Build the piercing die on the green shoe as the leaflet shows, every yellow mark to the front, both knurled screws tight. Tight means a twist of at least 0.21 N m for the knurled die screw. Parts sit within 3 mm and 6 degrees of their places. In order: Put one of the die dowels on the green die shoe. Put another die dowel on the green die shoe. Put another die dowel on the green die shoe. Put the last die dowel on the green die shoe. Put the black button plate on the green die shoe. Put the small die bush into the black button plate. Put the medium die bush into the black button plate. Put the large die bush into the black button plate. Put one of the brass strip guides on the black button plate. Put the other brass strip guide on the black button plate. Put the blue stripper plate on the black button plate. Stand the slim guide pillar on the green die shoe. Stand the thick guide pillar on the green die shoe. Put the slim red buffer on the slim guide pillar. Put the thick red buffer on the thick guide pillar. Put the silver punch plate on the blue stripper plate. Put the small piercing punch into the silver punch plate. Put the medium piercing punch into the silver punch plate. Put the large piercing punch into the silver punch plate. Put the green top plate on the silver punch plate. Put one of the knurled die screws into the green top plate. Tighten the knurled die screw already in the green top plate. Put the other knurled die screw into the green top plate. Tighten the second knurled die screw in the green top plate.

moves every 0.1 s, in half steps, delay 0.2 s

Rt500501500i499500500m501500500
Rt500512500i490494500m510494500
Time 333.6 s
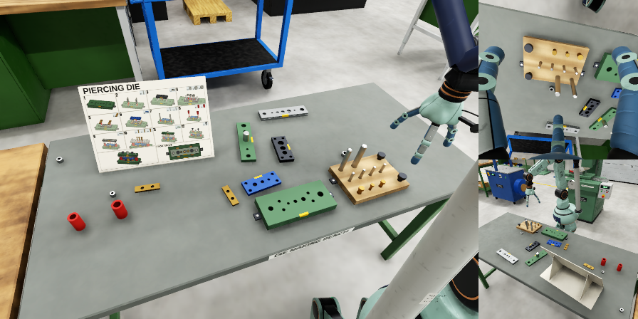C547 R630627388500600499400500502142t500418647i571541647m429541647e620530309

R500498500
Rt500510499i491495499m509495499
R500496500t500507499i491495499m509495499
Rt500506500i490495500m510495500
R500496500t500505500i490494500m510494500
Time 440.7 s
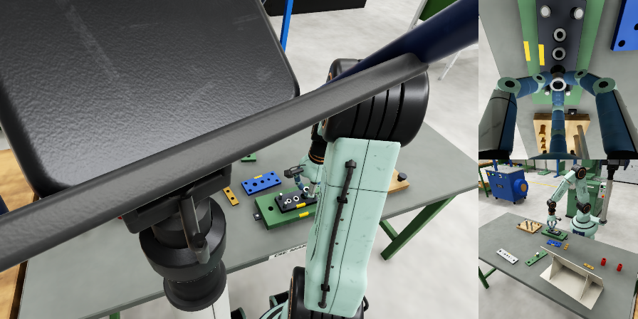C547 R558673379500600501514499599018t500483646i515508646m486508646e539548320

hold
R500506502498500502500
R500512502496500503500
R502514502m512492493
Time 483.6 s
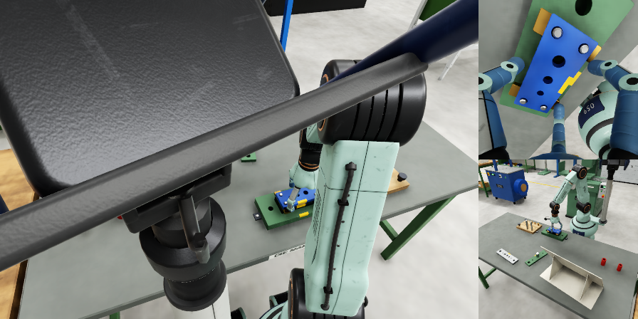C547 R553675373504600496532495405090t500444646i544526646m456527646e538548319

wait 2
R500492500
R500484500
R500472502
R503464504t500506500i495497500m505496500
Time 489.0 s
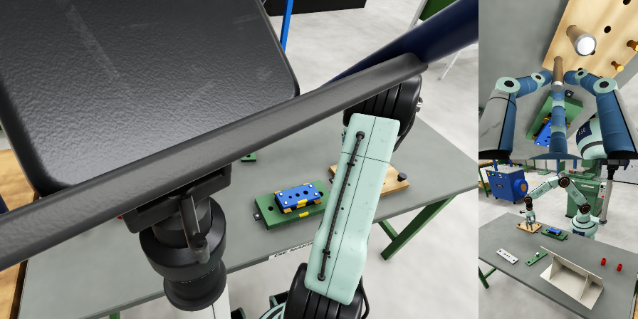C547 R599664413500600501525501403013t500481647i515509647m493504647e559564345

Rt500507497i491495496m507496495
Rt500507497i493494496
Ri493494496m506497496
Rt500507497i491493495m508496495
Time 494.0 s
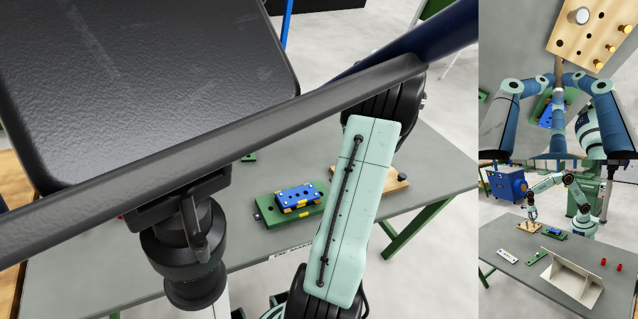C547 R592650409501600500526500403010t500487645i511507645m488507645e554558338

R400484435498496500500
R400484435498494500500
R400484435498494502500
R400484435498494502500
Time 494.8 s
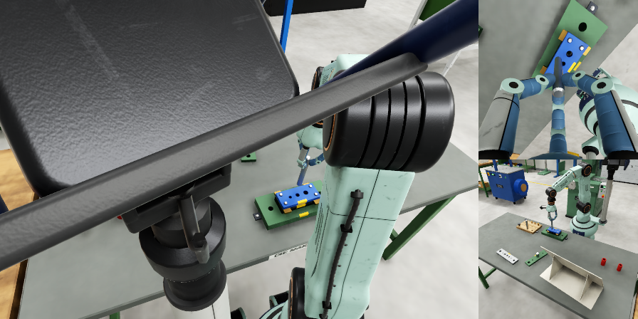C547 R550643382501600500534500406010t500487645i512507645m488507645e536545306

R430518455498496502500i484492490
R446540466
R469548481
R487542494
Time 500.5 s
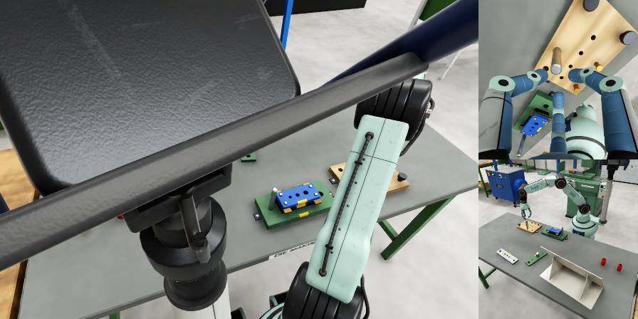C547 R613650417500600500538500407032t500476646i521512646m479512646e566568347

hold
hold
R497510505
R495522507498500500500
R497536507
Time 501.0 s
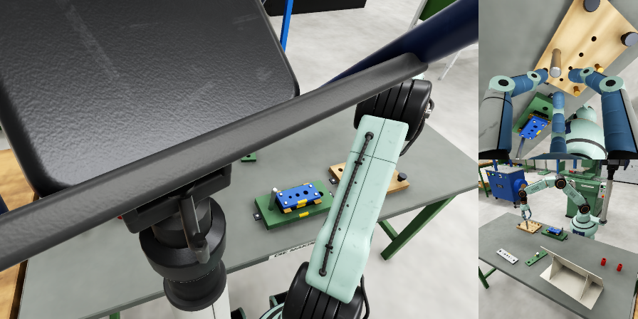C547 R614652417500600501538500407032t500476646i521512646m479512646e566568347

R498544502t500503500i497499500m503498500
R500540500t500504499i495498499m504497499
R500530500t500503500i498499500m502498500
R500516500t500504499i495497498m506496498
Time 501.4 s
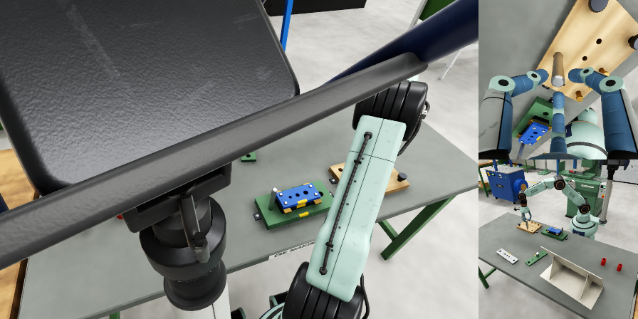C547 R613659418500600499538500407032t500476646i521512646m480512646e567571349

Rt500499500i501500500m499500500
Rt500504499i494497498m506497498
Rt500503501i498499501m502499501
Rt500503501
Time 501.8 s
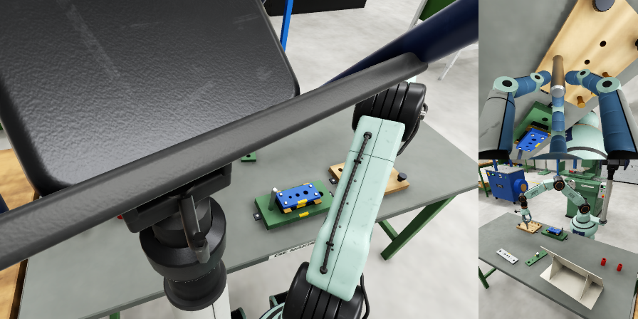C547 R613664418500600500538500407022t500480646i516510645m484509645e567572350

Rt500498501i503502502m501499502
Rm503498501
Rt500506498i494496497m506497497
Rt500513495i486491493m512493492
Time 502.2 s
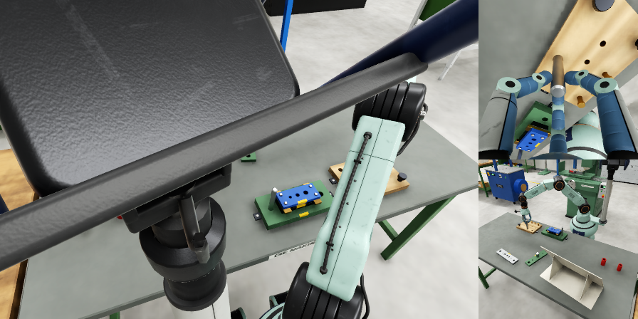C547 R613663418500600500538500407020t500481647i516510647m486508647e567572350

Rt500515494i483490491m514492491
hold
Rt500512494i486491492
Ri486490492
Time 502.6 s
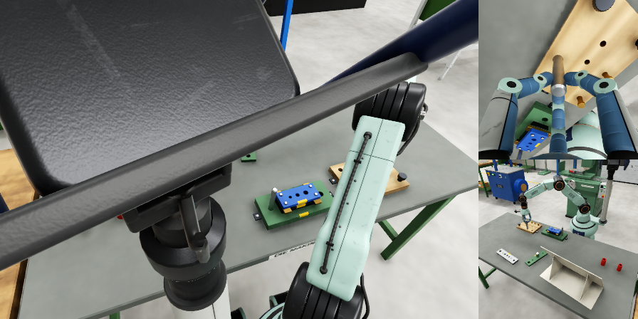C547 R613664418500600500538500407014t500484646i514509646m489506645e567572350

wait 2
R500488500
R500476500
R500470500
R498464500t500512494i485490491m513492492
R493454495t500514493i483489489m515491490
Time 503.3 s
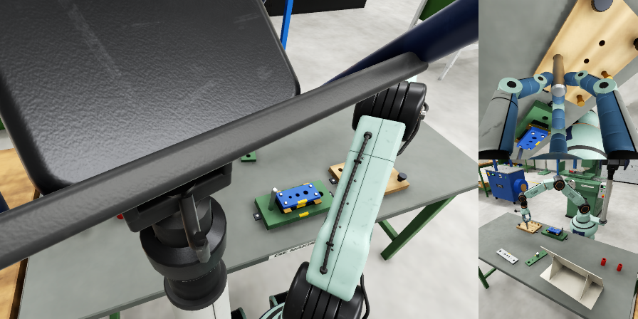C547 R613661418500600500538500407014t500484646i514509646m489507645e567571350

R486450486
R469458471
R453470459
R436476445
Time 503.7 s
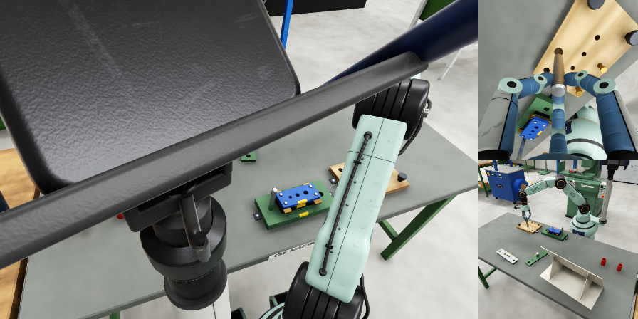C547 R611652417500600500538500407014t500484646i513509646m489506645e565568347

R422480434
R417482426
R417482426
R422484430
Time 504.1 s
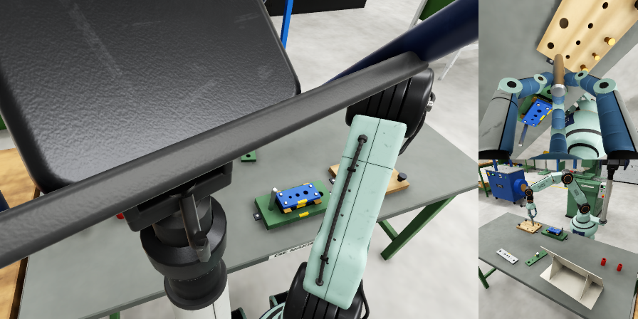C547 R598647405500600500538500407014t500484646i513509646m489506645e555557335

R425488435
R441502447m515492491
R455518461
R474530480
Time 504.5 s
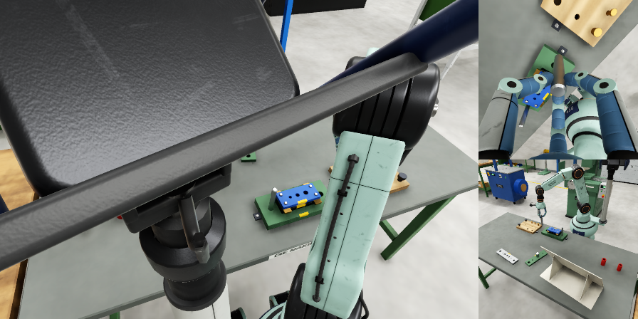C547 R581644390501600500538500407014t500484646i513509645m489506645e543548319

R491534491
R498522498
hold
hold
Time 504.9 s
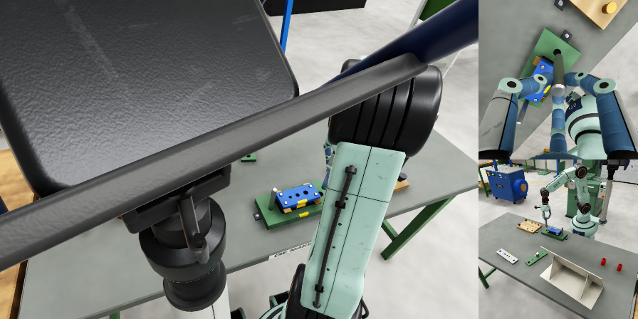C547 R574650384500600500538500407014t500484646i513509646m489506645e540547315

R500498500502502500500
hold
R500498500500500500500
hold
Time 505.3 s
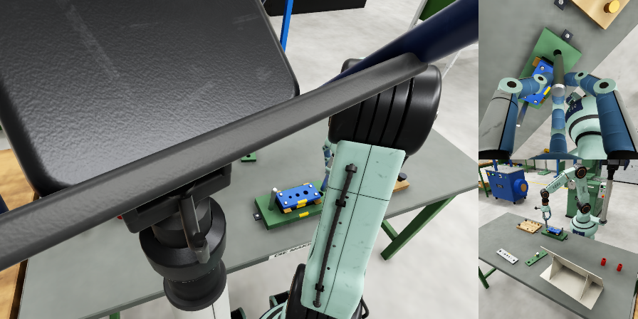C547 R574652384500600500537500407014t500484646i513509645m489506645e541547316

R500506500502500500500i484488490m514493492
R498516498504500499500
R496520499504500497500
R496520499504500497500
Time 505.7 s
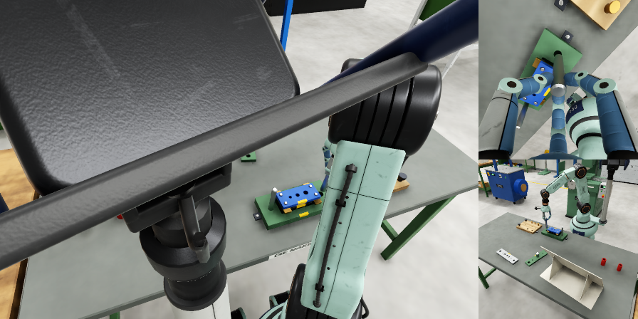C547 R574653384500600501537501407014t500484646i513509646m489507645e541547316

R498518498
R500520498502500500500
R500520500
R500520500
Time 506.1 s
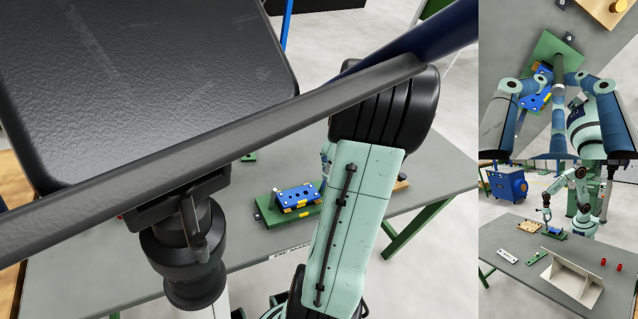C547 R573657384502600503537502407014t500484646i514509646m489507645e541547316

R500520500
R500520500
R500512500
Rt499515492
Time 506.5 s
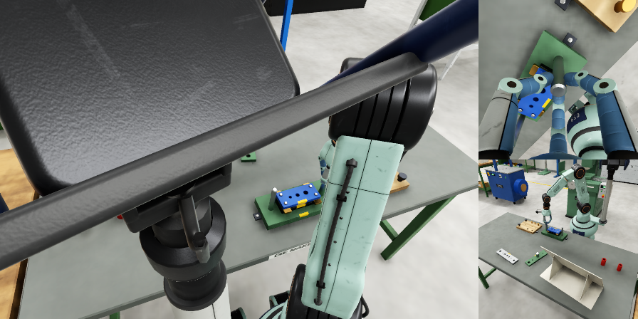C547 R573662384502600504537503407014t500484646i514509646m489507645e542548319

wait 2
R500500500t500507496i491494495m507496496
Rt500499500i499500500m500499500
Rt500498500i502501500m498501500
Rt500496500i504502500m497502500
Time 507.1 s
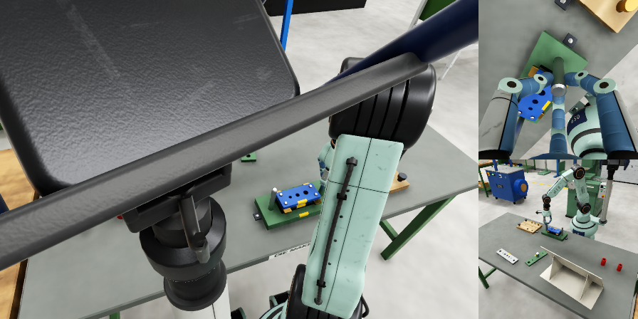C547 R573664384502600504537503407014t500484646i514509646m489507645e542548320

Rt500495500i505503500m493504500
Rt500495500i506502500m493504501
Ri503501500
Ri501500501
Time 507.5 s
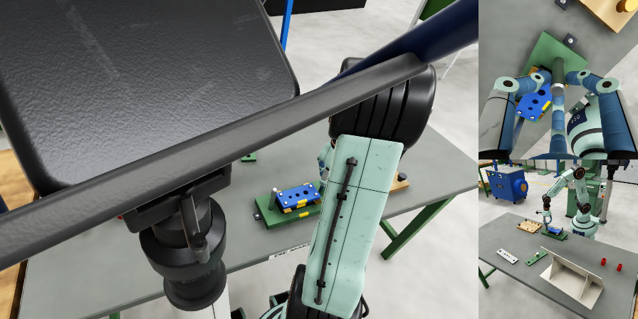C547 R573664384502600504537503407020t500481646i516511646m487508645e542548320

hold
hold
R500490500
R500470500
R498452498
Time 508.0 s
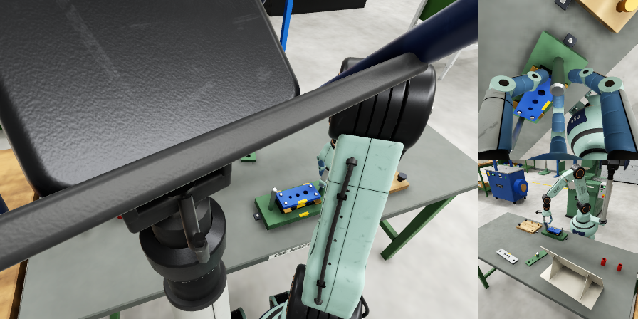C547 R573664384502600504537503407030t500477646i520512647m480511646e542548320

R496438499
R481440497500496500500t500494500i506503499m494503500
R459456495500492500500
R433478489498488500500i505502500
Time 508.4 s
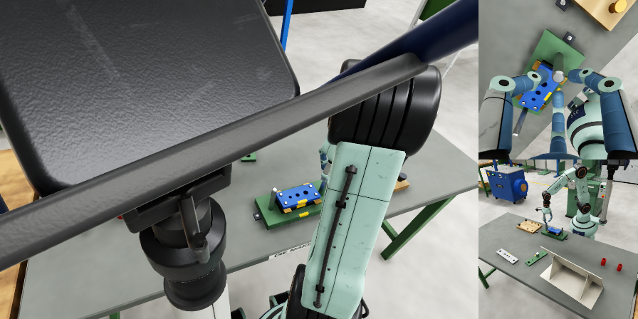C547 R573654384502600504537503407030t500477646i520512647m480511646e540547314

R413496486498484500500
R396504484498482500500
R388508482498480500500
R384508482500480502500
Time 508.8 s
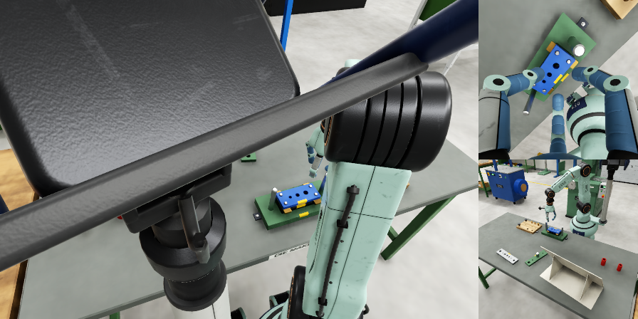C547 R559648382502600504545502411042t500471646i526515646m475514646e536545306

R382510483500480502500
R381510481498480502500
R379508481498478502500
R382508483498478502500
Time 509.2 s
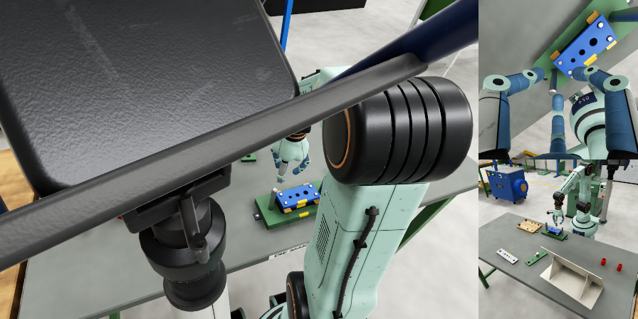C547 R535650378503600504558501419043t500471646i526515647m475514646e536544301

R384510482498480502500
R381510481499480504500
R381510481499480504500
R381508481498480502500
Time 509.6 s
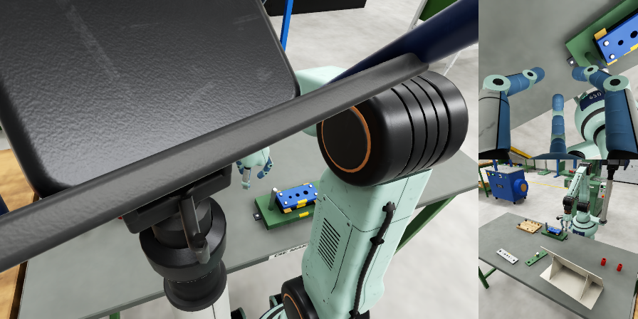C547 R509652374503600503570500429043t500471646i526515647m475514646e536544303

R381510481496478503500
R382510483496478503500
R382510483498480502500
R381510481498480502500
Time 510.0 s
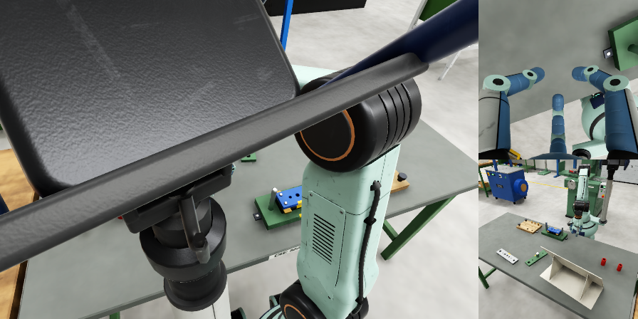C547 R483653370502600502581500441043t500471646i526515647m475514646e530546311

R381510481498478502500
R379510481498478502500
R381510481498480502500
R382510483499480504500
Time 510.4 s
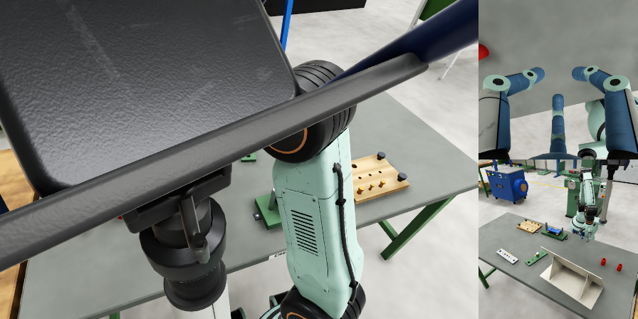C547 R461655367502600502588499452043t500471646i526515647m475514646e518551319

R382510483498478502500
R382510483500478502500
R379510481500480502500
R383510480498480502500
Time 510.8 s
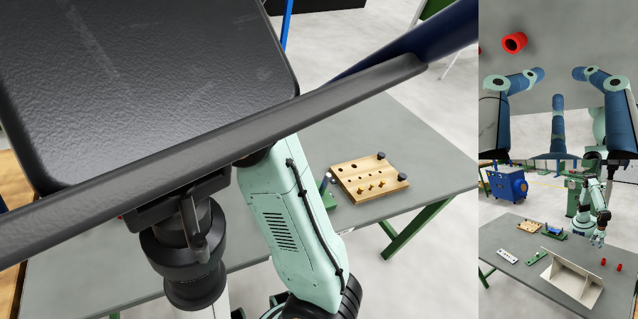C547 R433657362501600501595499469043t500471646i526515647m475514646e501560323

R384510482498478502500
R386510482500480502500
R388510482500480502500
R404518485498482502500
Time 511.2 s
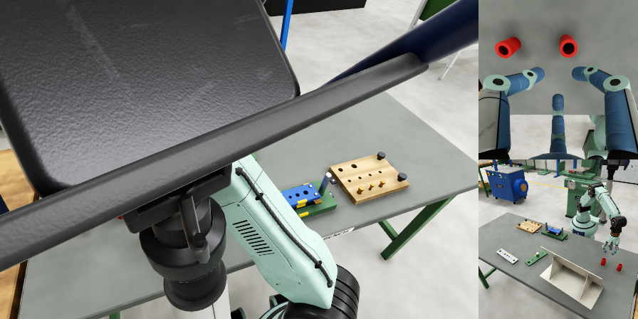C547 R407659359501600500599499485043t500471646i526515647m475514646e483573325

R423530488498486502500
R450540494500492502500
R475546498
R492536499500498502500
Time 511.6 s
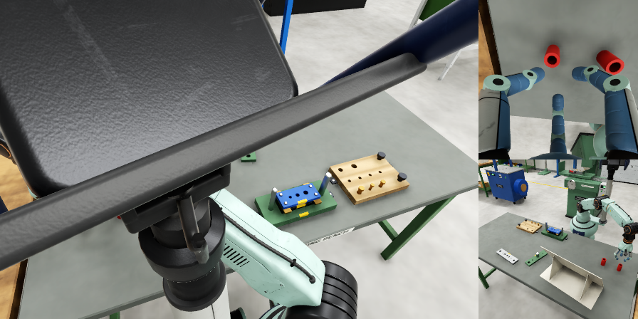C547 R387661355501600500600499497043t500471646i526515647m475514646e466594324

R498518500
hold
hold
R507506505
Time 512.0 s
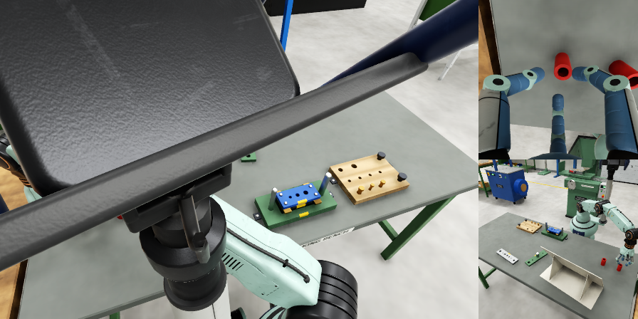C547 R382670355500600500600500500043t500471646i526515647m475514646e463600324

R512516510
R508528509
R503536504t500503500i497498500m503499500
R500534502i495498499m504498499
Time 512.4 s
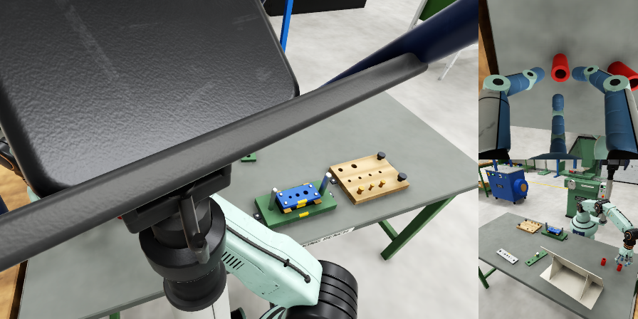C547 R384671356500600500600500500043t500471646i526515647m475514646e464598325

R500528500i497499500m503499500
R500516500t500502500i496498499m503498499
Rt500499500i501500500m499501500
Rt500503499i496497499m503498499
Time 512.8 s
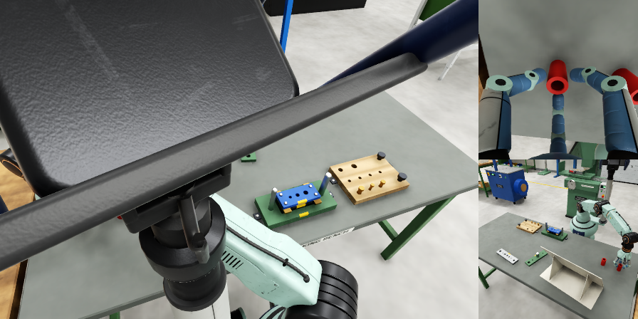C547 R384678356500600500600500500037t500473646i523513646m477513646e464600325

Rt500504501i497498501m502499501
Rt500504501
Rt500503501i497498501m502499501
Rt500506500i495497500m504498500
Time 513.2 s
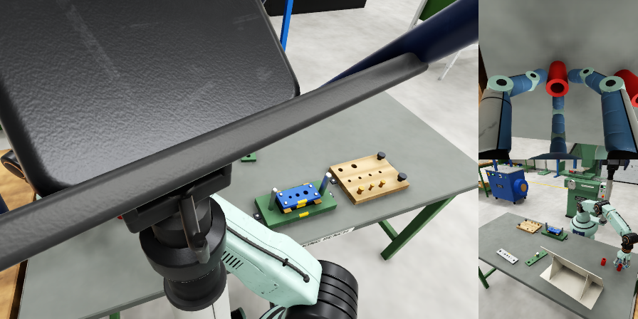C547 R384679356500600500600500500031t500476646i520511646m479512646e464600325

Rt500501500i495497500m504497500
Rt500502499i497499499m501499499
Rt500505497i493496496m505497497
Rt500509496i491495494m509496495
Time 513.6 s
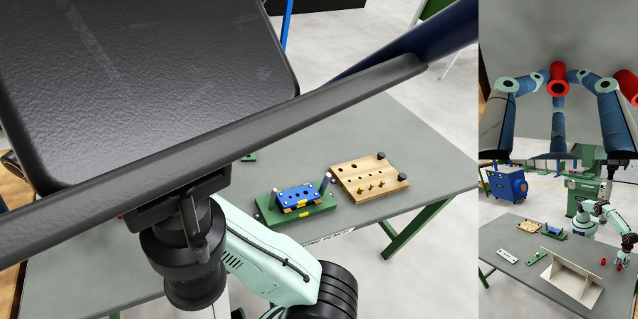C547 R384679356500600500600500500026t500479648i518510648m481511647e464600325

Ri491494495
Ri492494496
Rm508496497
hold
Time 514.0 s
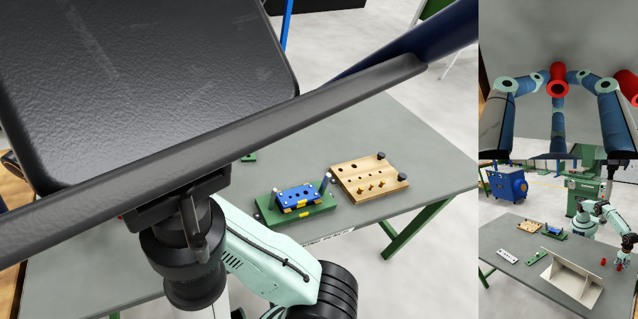C547 R384679356500600500600500500025t500479646i516510646m482510646e464600325

hold
R500486500
R502468500
R512448500
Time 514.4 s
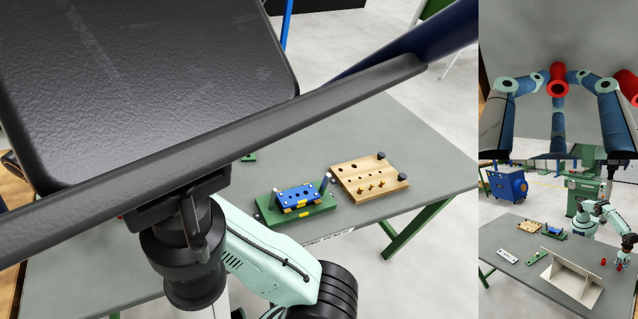C547 R384679356500600500600500500025t500480646i517510646m482511646e464600325

R529434501500498500500
R554434505500496500500
R576448508500494500500
R597462511500492500500
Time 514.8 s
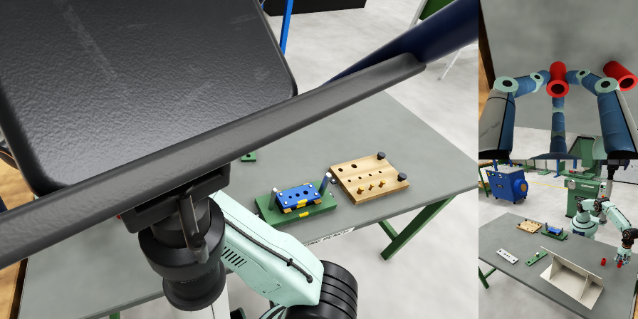C547 R387669356500600500600500500024t500480646i517510646m482511646e467593325

R611472510500492500500
R615476512500492498500
R615476512500492498500
R615476512500492498500
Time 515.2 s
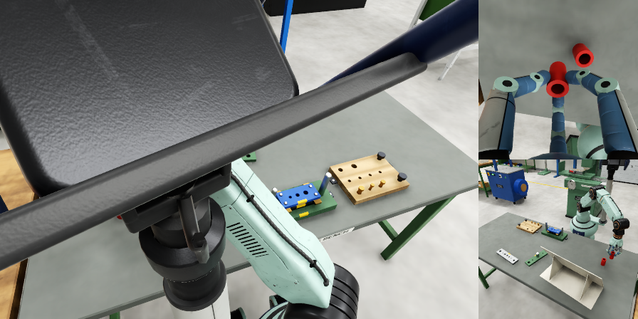C547 R407660358499600501600501505024t500480646i517510646m482511646e484572325

R617476511500490498500
R617476511500490498500
R615476512500492498500
R615476512499492496500
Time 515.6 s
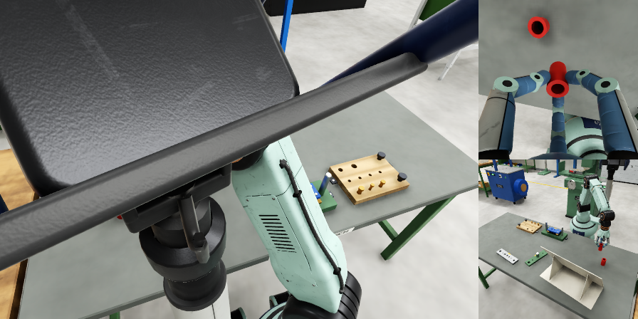C547 R433655361499600501599501512024t500480646i517510646m482511646e504558322

R615476512499492496500
R613476512500490498500
R616476514500490498500
R618476513500492498500
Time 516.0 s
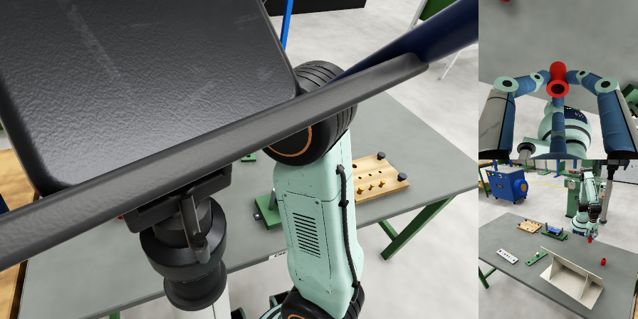C547 R458650363499600500598501518024t500480646i517510646m482511646e521549315

R616476514500492498500
R616476514499490496500
R618476513499490496500
R616474514502492498500
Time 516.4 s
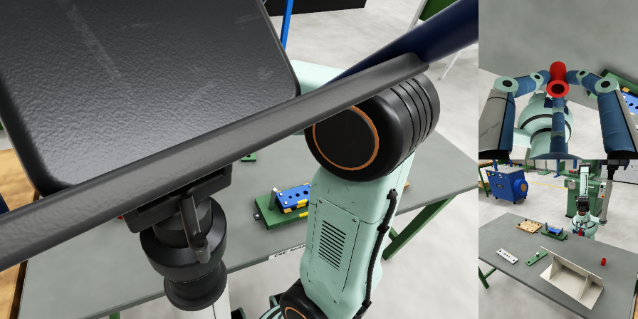C547 R483645365498600500597502525024t500480646i517510646m482511646e535544305

R615474512502492498500
R613476512499492496500
R604480514499492496500
R587494512499492496500
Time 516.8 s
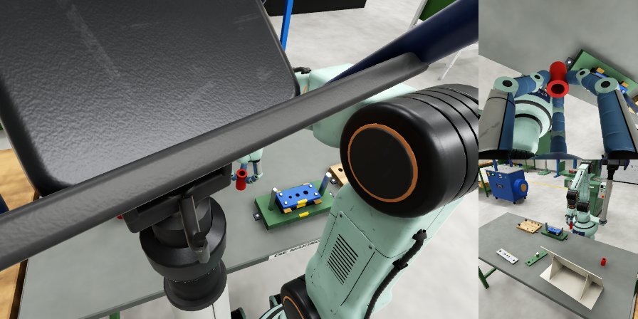C547 R509639367498600500595502532024t500480646i517510646m482511646e540543293

R566512509
R540530508502498498500
R517536505502498498500
R504524501
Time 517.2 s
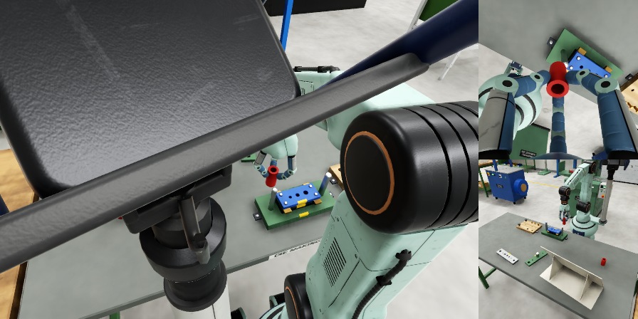C547 R528638369499600500593501536024t500480646i517510646m482511646e537543289

hold
R500500500
hold
R500500502
